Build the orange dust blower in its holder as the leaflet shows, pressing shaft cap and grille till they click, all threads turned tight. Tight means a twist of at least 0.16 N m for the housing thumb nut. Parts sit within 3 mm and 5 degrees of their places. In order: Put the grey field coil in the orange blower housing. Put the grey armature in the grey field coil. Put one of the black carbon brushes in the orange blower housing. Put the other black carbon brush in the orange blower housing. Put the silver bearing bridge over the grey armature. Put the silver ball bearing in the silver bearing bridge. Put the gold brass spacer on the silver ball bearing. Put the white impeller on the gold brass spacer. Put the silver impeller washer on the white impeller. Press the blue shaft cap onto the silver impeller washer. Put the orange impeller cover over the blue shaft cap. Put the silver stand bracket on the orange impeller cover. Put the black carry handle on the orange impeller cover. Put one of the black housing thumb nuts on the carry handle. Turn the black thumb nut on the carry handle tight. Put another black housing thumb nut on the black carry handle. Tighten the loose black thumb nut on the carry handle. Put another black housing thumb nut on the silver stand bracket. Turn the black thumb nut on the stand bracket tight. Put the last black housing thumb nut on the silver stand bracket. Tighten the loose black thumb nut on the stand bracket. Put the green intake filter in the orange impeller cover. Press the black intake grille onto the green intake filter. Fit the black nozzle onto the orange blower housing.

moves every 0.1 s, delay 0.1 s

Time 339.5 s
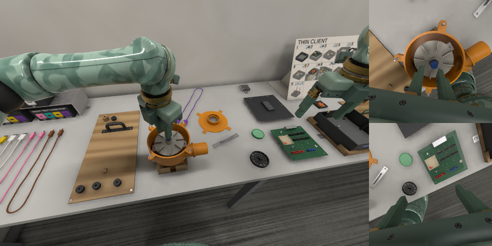C548 R592578328500600499600500494095e625529267 L478584316500600501577500436025e404534300 E500548

R459523524501495500496 L451492499
R459524525501495501500 L449495499
R459524524501495501497 L449495499
R460523523500496500500 L450495499
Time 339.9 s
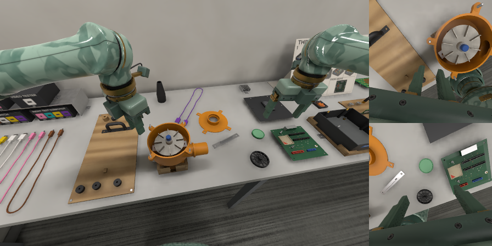C548 R575588339500600500600500501088e615532282 L457580315501600501577500436025e387535288 E500548

R460523524500495500496 L450495498
R459523525501495500500e465509530 L449495499
R459523525501495500497 L448495499
R459523525501495500500 L449495498499500500500
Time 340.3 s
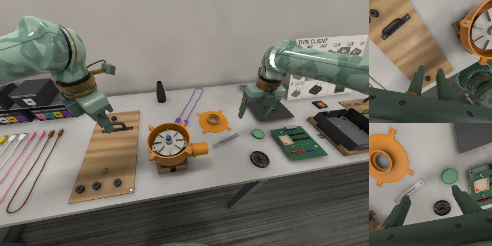C548 R557598349500600499600500508081e600536295 L435578315501600501577500436025e373535274 E500548

R460523524501495500497 L450495498
R461522524501496500500 L452497499
R463521523501496500500 L456500499
R471516518501496500500 L471507499
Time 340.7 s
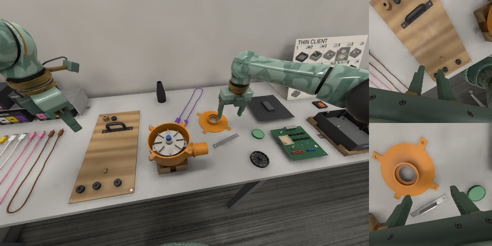C548 R540608359500600499599500515078e581543304 L414577315501600500577499436025e366537261 E500548

R480511512 L486513499
R490505506 L496510499500500501500
R497502502
hold
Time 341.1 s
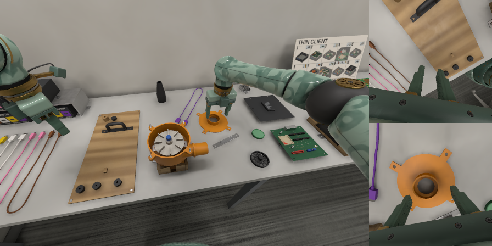C548 R533612364500600499598500518078e573546305 L408581315500600499577499436025e364538258 E500548

L500499500
R500500500
R496507502501499500500
R493515503
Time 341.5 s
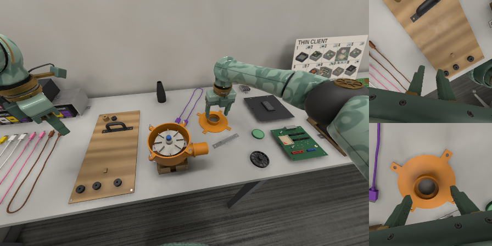C548 R532614365500600500598500518078e572547306 L408581315500600500577500436025e364538258 E500548

R495518502
R498518500
R500510499
R500503499
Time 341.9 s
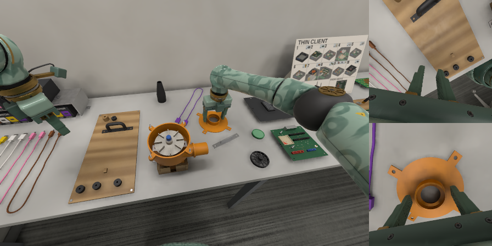C548 R531621365500600500598500519078e569551306 L408581315500600500577500436025e364538258 E500548

hold
R500500500500500500472
hold
hold
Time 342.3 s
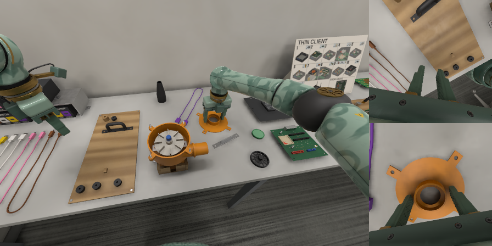C548 R531621365500600500598500519059e569551306 L408581315500600500577500436025e365538258 E500548

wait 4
R500499499
R500498499
hold
hold
hold
R500487499
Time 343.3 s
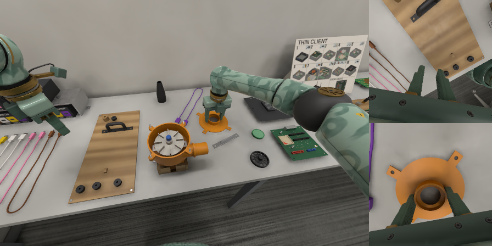C548 R531621365500600500598500519059e569551306 L408581315500600500577500436025e365538258 E500548

R500474499
R501460500
R500452499e505471501
R498448497
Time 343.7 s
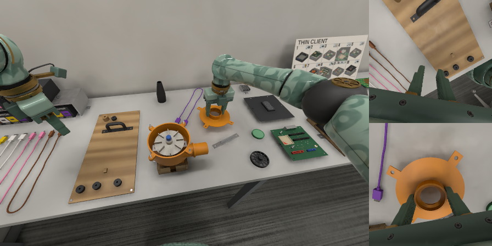C548 R531606365500600500598500519059e572542306 L408581315500600499577500436025e364538258 E500548

R495449493
R487456483
R479466472
R472475466
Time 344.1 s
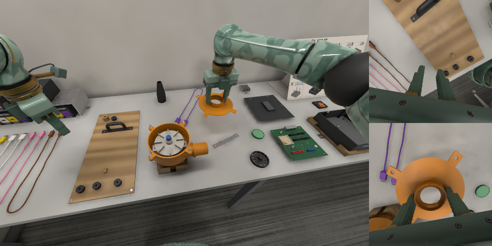C548 R525587358500600501598499519059e575531305 L408581315500600499577500436025e364538258 E500548

R467482463
R465487463
R463488463
R462489464
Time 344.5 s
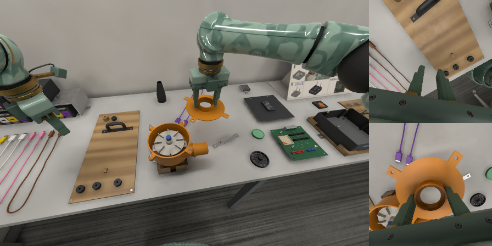C548 R511580342501600500598499519059e572523304 L408581315500600499577500436025e364538258 E500548

R462490464
R463490464
R463489464
R463490465500500501500
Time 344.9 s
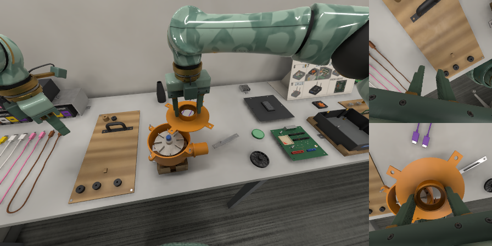C548 R495576327501600500598499519059e563517304 L408581315500600499577500436025e365538258 E500548

R467494469
R477504478
R488511488500500500500
R496510495
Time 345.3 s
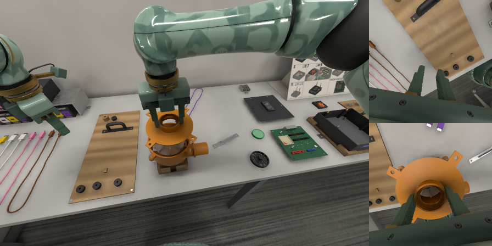C548 R484577317500600500598500519059e555515303 L408581315500600500577500436025e365538259 E500548

hold
hold
hold
hold
R500502500
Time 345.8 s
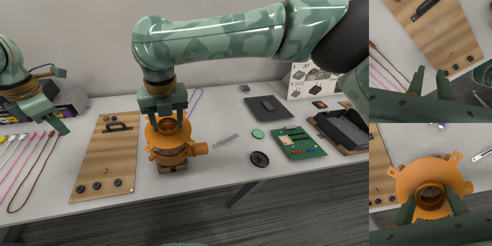C548 R484578317500600500598500519059e555516304 L408581315500600500577500436025e365538258 E500548

R499504500500500499500
R499505499
R499505499500500499500
R500505499
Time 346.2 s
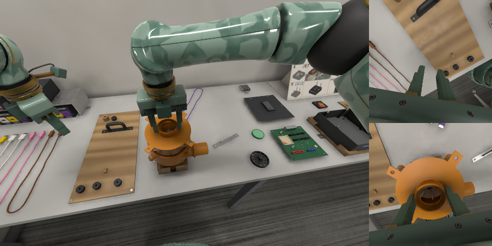C548 R484580317502600500598498519059e553517304 L408581315500600500577500436025e365538258 E500548

R500505499
R500505499
R500505499
R501505500
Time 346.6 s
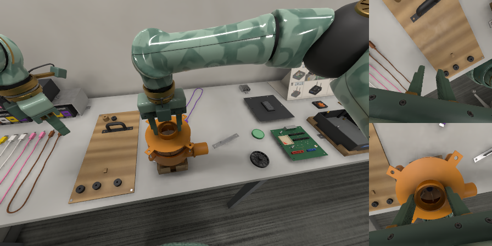C548 R484583317502600500598498519059e553518304 L408581315500600500577500436025e365538258 E500548

R501505500
R500504499
R500505499
R500505499
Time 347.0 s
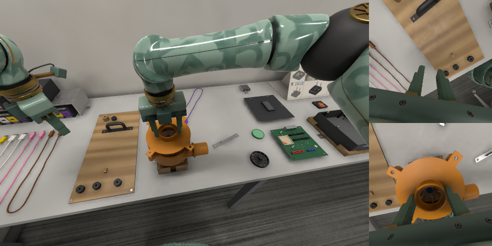C548 R484585317502600500598498519059e553520305 L408581315500600500577500436025e365538258 E500548

R500505500
R500505500
R500505499
R500505499
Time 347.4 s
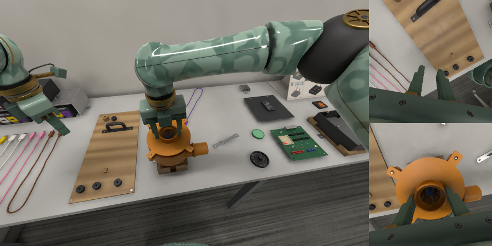C548 R484588317502600500598498519059e553521305 L408581315500600500577500436025e365538258 E500548

R500505500
R501505500
R501503499
hold
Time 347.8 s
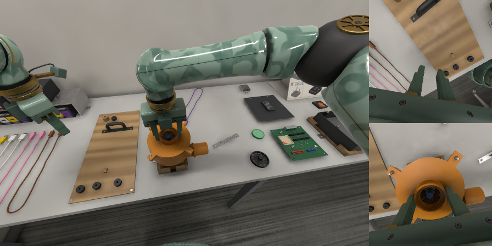C548 R484590317501600500598499519059e553523305 L408581315500600500577500436025e365538258 E500548

R500501499
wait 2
R501500500
R501499500500500500512
hold
